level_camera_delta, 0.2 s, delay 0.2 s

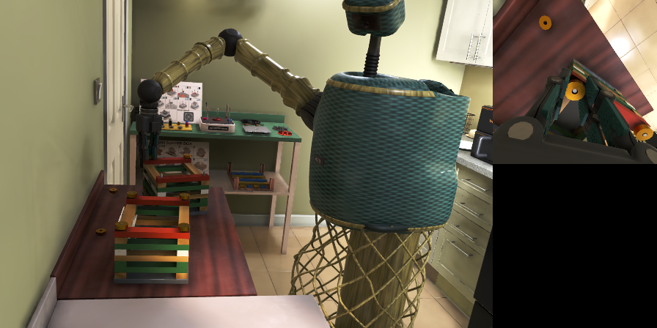R -327 459 1567, 0 100 0, 74 0 67, 25. Base. Camera 626, 2 29 96, 100 -9 0

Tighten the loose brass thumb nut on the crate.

R501500499500598500475
